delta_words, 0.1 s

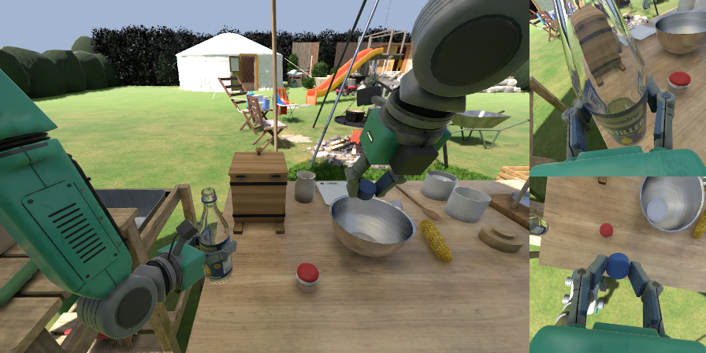R 165 177 300, 0 91 41, 100 0 1, 31. L -106 356 367, 45 30 84, 88 0 -47, 64. Base. Head 0 27. Camera 568, 0 46 89, 100 0 0

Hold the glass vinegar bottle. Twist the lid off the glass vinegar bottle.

R close 10 L left 5 up 5 near 5 tipaway 0 close 10 B500500500
